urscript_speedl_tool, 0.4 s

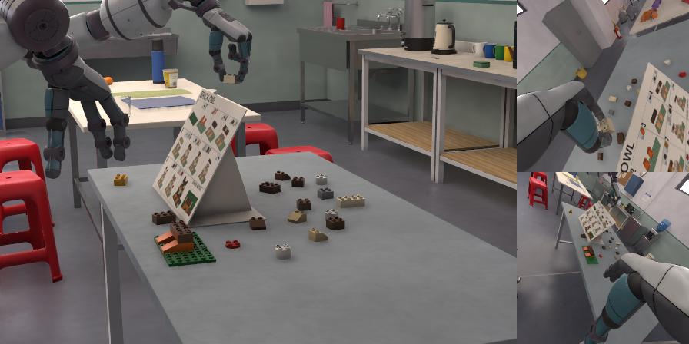R -271 261 1271, 0 100 0, 43 0 90, 119, tips 21 -14 152, 30 130 154, 6 130 155. L -70 237 2170, 2 100 6, -91 -1 41, 15, tips 22 -33 153, 23 -80 155, 9 -56 79. Base. Camera 554, 0 22 98, 100 2 0

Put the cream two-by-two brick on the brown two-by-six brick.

speedl(in_tool([0.000, 0.000, 0.000, 0.00, 0.00, 0.00]), a=5) # right
rq_move(0) # right
set_thumb([0.000, 0.000, 0.000]) # right
set_index([0.000, 0.000, 0.000]) # right
set_middle([0.000, 0.000, 0.000]) # right
speedl(in_tool([0.284, -0.089, -0.037, -0.03, -0.07, -0.58]), a=5) # left
rq_move(255) # left
set_thumb([0.000, -0.011, -0.003]) # left
set_index([0.002, 0.011, -0.004]) # left
set_middle([0.000, 0.000, 0.000]) # left
set_base([0.000, 0.000, 0.000])
